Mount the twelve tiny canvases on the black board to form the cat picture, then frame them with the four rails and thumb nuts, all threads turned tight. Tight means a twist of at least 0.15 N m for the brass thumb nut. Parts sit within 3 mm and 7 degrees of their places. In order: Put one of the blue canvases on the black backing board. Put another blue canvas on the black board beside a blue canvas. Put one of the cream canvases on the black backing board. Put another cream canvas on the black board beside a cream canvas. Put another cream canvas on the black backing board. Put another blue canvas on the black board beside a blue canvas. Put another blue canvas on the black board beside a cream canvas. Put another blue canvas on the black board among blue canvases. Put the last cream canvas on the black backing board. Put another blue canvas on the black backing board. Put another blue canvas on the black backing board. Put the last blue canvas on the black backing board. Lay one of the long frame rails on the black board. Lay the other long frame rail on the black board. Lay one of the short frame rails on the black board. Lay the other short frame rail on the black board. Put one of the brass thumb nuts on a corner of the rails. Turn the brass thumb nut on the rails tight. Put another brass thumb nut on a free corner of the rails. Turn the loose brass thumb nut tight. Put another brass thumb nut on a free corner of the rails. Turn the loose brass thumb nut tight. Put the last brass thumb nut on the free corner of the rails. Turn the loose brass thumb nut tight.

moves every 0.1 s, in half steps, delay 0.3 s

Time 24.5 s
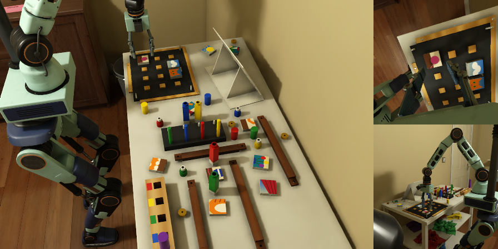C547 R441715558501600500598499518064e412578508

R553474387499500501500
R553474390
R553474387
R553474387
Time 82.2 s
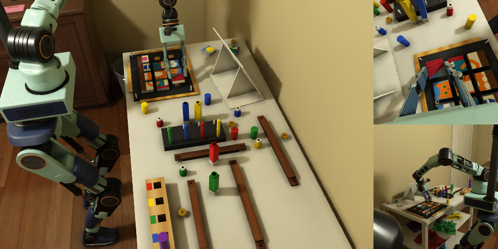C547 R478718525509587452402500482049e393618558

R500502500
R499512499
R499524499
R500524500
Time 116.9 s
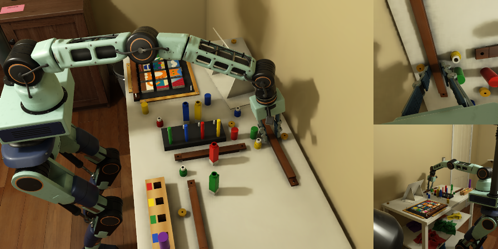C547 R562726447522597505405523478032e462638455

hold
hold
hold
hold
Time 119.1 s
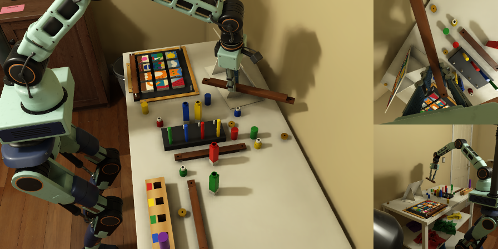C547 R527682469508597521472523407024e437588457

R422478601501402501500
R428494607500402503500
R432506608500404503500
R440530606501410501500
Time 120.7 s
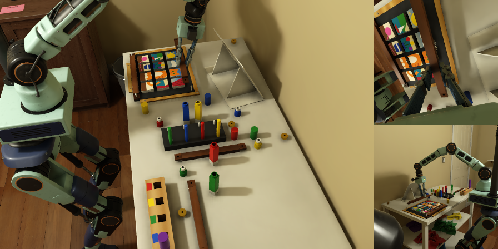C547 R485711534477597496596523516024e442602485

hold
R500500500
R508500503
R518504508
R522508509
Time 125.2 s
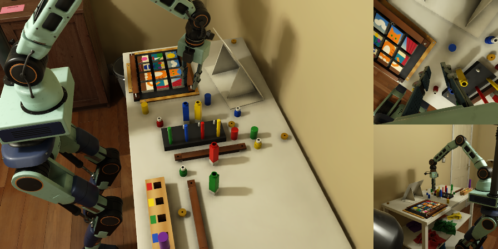C547 R492703489489599507587513452032e432583463

R509494370492554497500
R509496370492552497500
R508512380492550497500
R507534394493544498500
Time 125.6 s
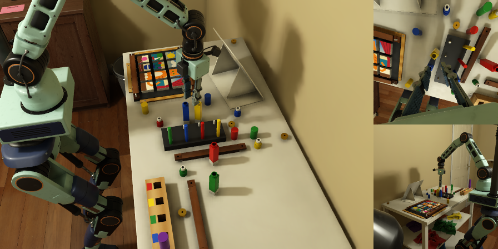C547 R495697462496600506561507421032e425577454

R506562425494530500500
R504580458496518498500
R501574480
R500550492499504499500
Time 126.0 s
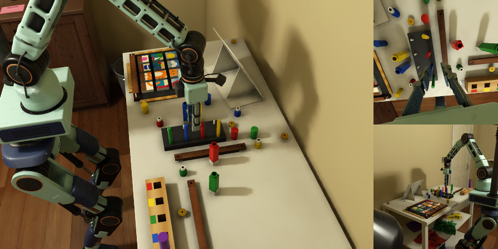C547 R496700435499600502528502404032e427579448

R500524497
hold
R499500501
hold
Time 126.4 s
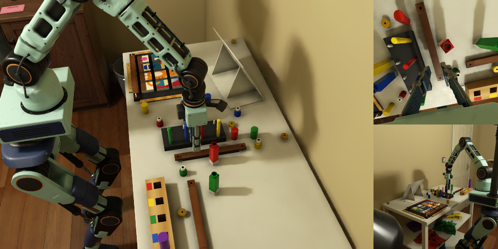C547 R497715429500600501519501402032e434585446

R501504501
R508526500
R514548503
R510546502
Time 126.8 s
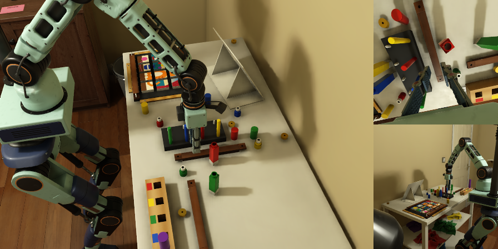C547 R497715429500600500518500402032e435586446

R503530500
R500516500
hold
R500502500
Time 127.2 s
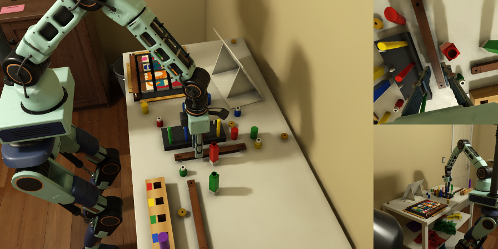C547 R499723429500600500518500402032e439590445

R500500500499500501479
hold
R500500500
hold
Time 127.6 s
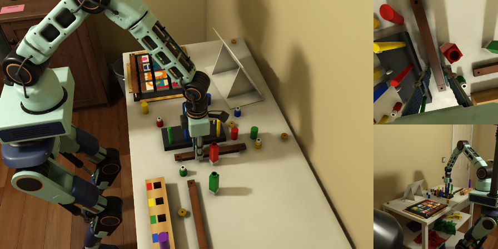C547 R499725429500600500518500402032e440592445

hold
hold
hold
hold
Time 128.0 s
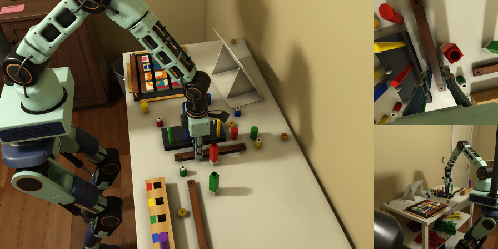C547 R499725429500600500519500402023e441592445

R500478500
R500454500
R492430500
R482416501
R474394502
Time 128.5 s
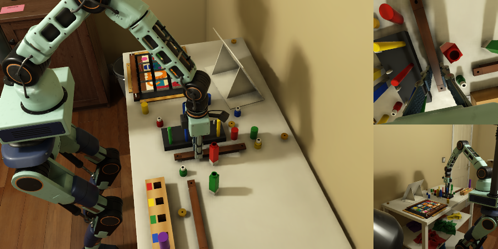C547 R499724429500600500518500402023e440591446

R465384503
R435410504
R404442509
R385466518
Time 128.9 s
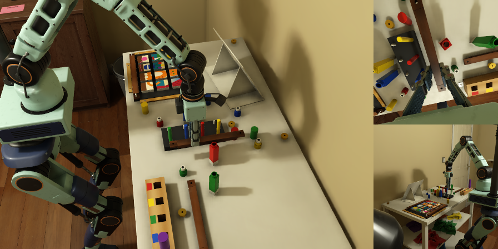C547 R496705429500600499518499402023e429580447

R379476529501500501500
R393486549
R416492571
R455500601
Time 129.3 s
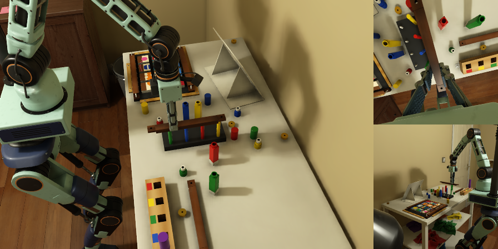C547 R477690431501600499518499402023e408568450

R488504621
R495510629
R482518624
R461536616
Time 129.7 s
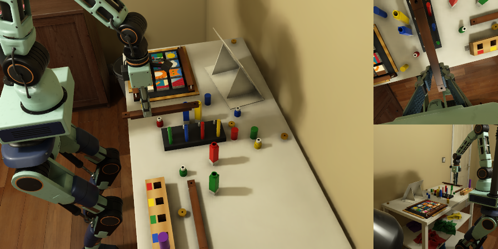C547 R459688446501600500518499402023e391562454

R450554605
R467562602
R492562602
R513566589501500501500
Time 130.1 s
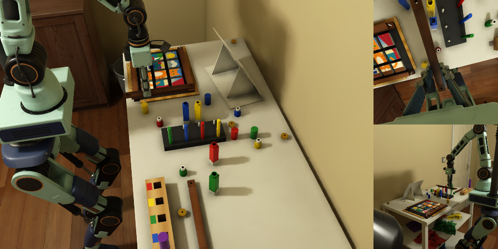C547 R454692473500600499518499402023e392563459

R524564569
R519556543
R511544520
R505524506
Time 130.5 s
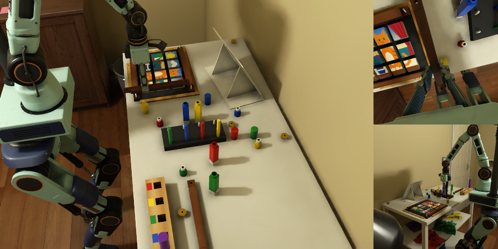C547 R451706494499600499519499402023e404567468

hold
hold
hold
R501502510
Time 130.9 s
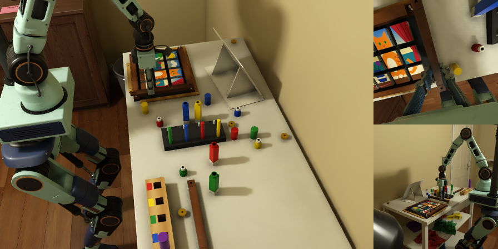C547 R454716501499600500518500402023e413573474

R502504520
R504506524
R505508520
R503510511
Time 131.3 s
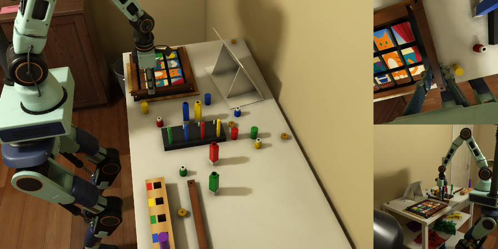C547 R454716502499600500518500402023e414573474

R501508504
R500508500
R500510500
R500510500
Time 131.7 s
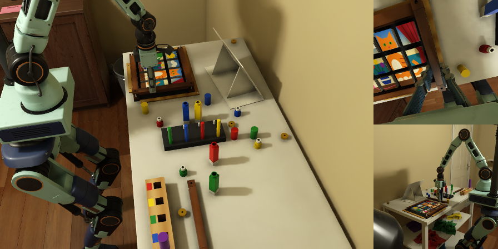C547 R455718506499600500518500402023e415575477

R500508500
R500506500
hold
hold
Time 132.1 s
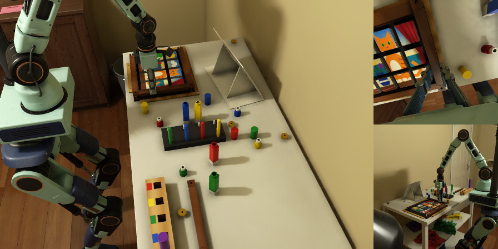C547 R454720506499600500518500402023e417576478

hold
R500504500
R500510497
R500512497
R500510500
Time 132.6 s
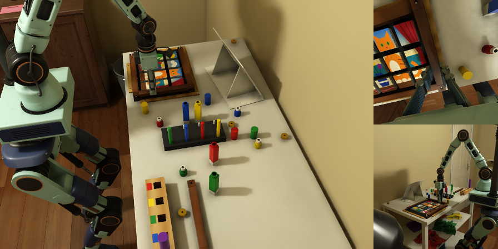C547 R455721506499600500518500402023e417576479

hold
hold
hold
R500500500500500500510
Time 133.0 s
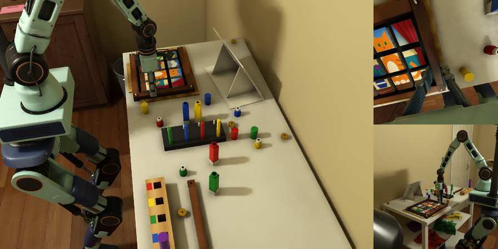C547 R454723506499600500519500402023e419577479

R500500500499500499505
hold
hold
hold
hold
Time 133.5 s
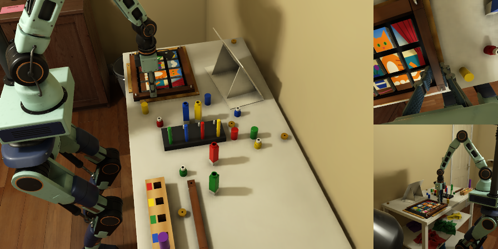C547 R455723506500600500519500402028e419577480

R500480500
R502462493501498501510
R509458466501490501500
R520462434500480500500
R530462406500470500500
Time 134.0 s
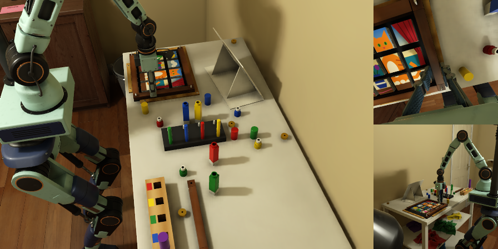C547 R455721506500600499519499402028e417576479

R536462389500464500500
R537462382500462500500
R536464384500462500500
R537462382500462500500
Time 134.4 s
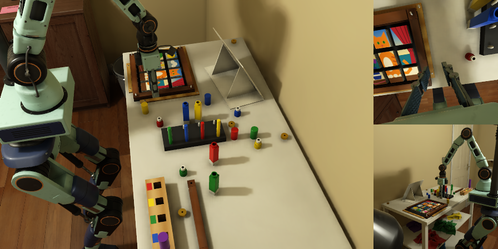C547 R459712493500600500532500405038e413571468

R537462382499462501500
R536466381499462501500
R537472382499462499500
R537482379499460499500
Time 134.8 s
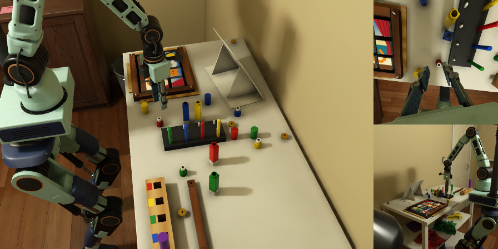C547 R467704467500600501558500418038e410568454

R539494378497458500500
R539508381499460499500
R537520382500462500500
R536526381499462499500
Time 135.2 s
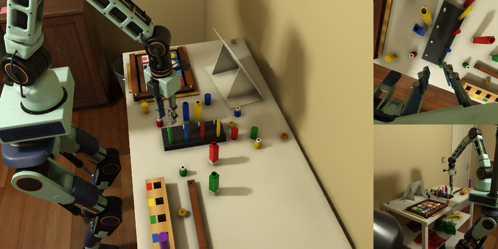C547 R475698440500600501579500439038e410569444

R539528381499460499500
R539528381499462499500
R539530381499462499500
R537528382499462499500
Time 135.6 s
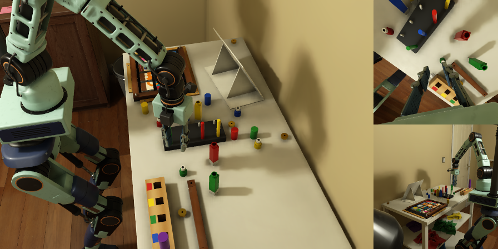C547 R484701414500600501594501465038e418576430

R539528384499462499500
R534528393499464499500
R529528412499470499500
R520528443497480497500
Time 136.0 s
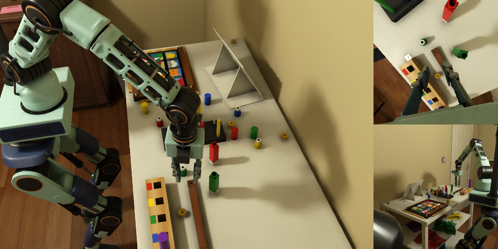C547 R492707387499600501600501493038e425589414

R511526471497490497500
R505514490
R501506499
hold
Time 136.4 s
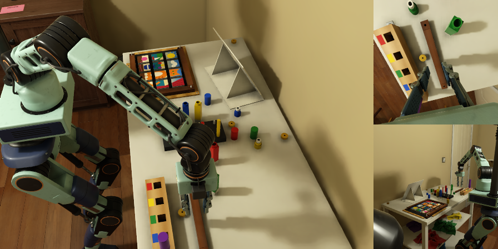C547 R498714368499600501599501515038e429603403

hold
hold
R501524507
R503548511
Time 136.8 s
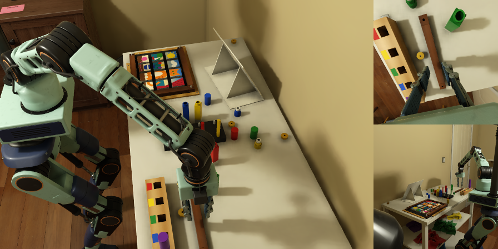C547 R499716366500600500599500517038e430604402

R501548510
R500532503
R500516500
hold
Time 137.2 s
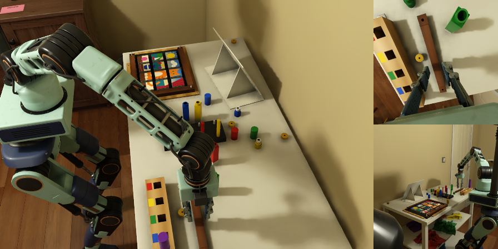C547 R499721368500600500599500517038e431606402

hold
R500500500500500500473
hold
hold
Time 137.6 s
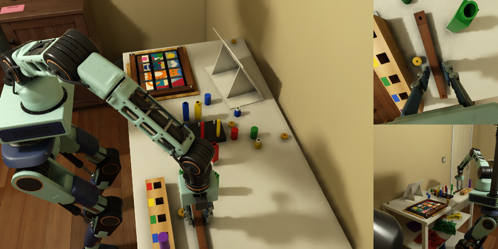C547 R499725368500600500599500517038e432609401

hold
hold
hold
hold
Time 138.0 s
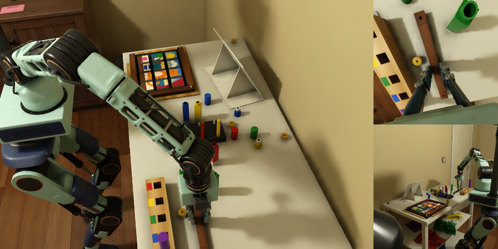C547 R499725368500600500599500517024e432609401

hold
R500478500
R498456504
R497438523500496500500
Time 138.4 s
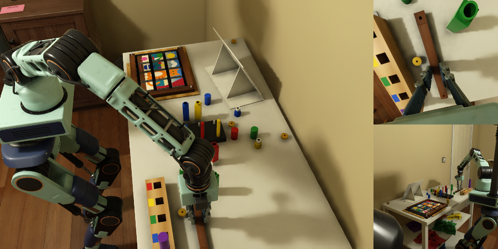C547 R499725368500600500599500517023e432609401

R492432546501490501500
R487422570501486501500
R483418587500482500500
R480422596501480501500
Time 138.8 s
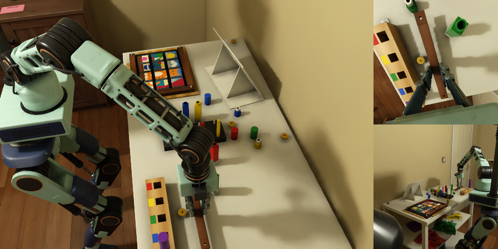C547 R498715371500600500598500519023e430603403

R479430603501478501500
R477448613501476501500
R477468618501474501500
R478484622501474501500
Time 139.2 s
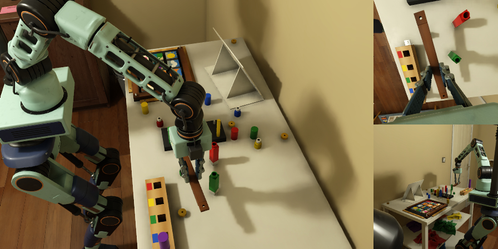C547 R495698391501600500595500532023e422587413

R477492624501474501500
R475494625501474501500
R475496625501474501500
R475496625501474501500
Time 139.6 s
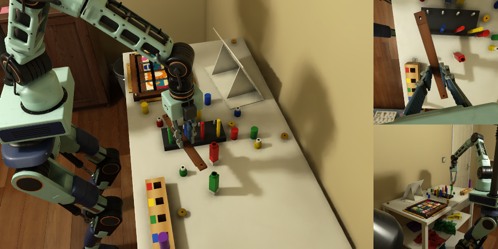C547 R489692417501600499587500550023e415577425

R475496625501474501500
R477498627501474501500
R477500624503474500500
R477506624503474500500
